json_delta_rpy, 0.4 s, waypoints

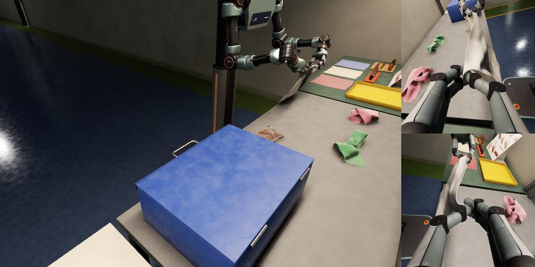R 465 -62 1047, 15 83 -54, 96 -1 27, 0, tips 0 1 143, 12 0 146, -12 3 148. L 466 155 1021, 17 -85 -50, -96 -3 -27, 0, tips 0 -2 142, 12 -4 148, -12 2 145. Base. Camera 896 -1427 1458, -56 63 -54, 75 66 0

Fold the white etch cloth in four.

{"right": {"position": {"x": 20.2, "y": -0.2, "z": 70.2}, "rotation": {"roll": 3.8, "pitch": 9.4, "yaw": 0.8}, "thumb": {"thumb_x": 0.0, "thumb_y": 24.2, "thumb_z": -17.2}, "index": {"index_x": 0.0, "index_y": -21.6, "index_z": -13.7}, "middle": {"middle_x": 0.0, "middle_y": -25.9, "middle_z": -16.3}}, "left": {"position": {"x": 18.2, "y": -9.4, "z": 37.2}, "rotation": {"roll": -8.9, "pitch": 9.1, "yaw": 0.6}, "thumb": {"thumb_x": 0.0, "thumb_y": -23.2, "thumb_z": -16.4}, "index": {"index_x": 0.0, "index_y": 25.8, "index_z": -15.6}, "middle": {"middle_x": 0.0, "middle_y": 19.9, "middle_z": -12.9}}, "base": {"forward": 0.2, "left": 0.0, "turn_left": 0.0}}
